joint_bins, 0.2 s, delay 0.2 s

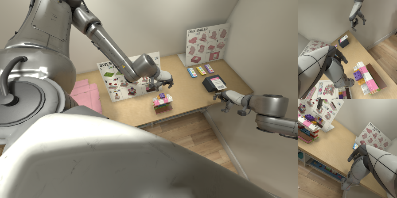R joints 73 77 -114 123 13 -23 75, 532 -253 162, 0 0 -100, 78 63 0, 42, tips 13 12 131, 16 92 132, 6 47 79, -11 43 71. L joints 89 59 -123 135 8 -38 93, 477 88 206, 0 -1 -100, -68 73 -1, 38, tips 12 -13 134, 16 -89 135, 6 -47 79, -11 -44 70. Torso joints 821. Base. Head 24 61. Camera 115 26 721, 44 20 -88, 41 -91 0

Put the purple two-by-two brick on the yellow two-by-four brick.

128 128 128 128 128 128 128 104 128 129 128 128 127 128 128 128 128 128 128 128 130 129 128 129 130 128 127 132 128 128 128 128 128 128 128 128 128 128 128 128 128 128 128 128 128 128
